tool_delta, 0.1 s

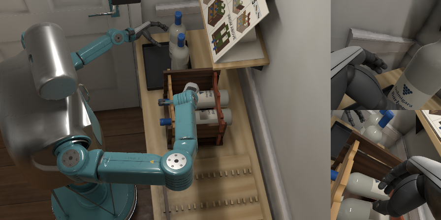R 90 1412 772, 3 100 2, 33 -3 94, 23, tips 15 28 125, 24 66 126, 6 66 126. L -17 1549 1190, 88 41 -25, -28 0 -96, 87, tips 15 4 124, 21 -98 126, 4 -98 125. Base. Camera 1671, 0 89 46, 100 0 0

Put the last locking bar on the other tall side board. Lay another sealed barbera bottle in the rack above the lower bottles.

R495450512501500517500t500500500i500500500m500500500 L500500500500500500501t500500500i500499500m500501500 B500500500
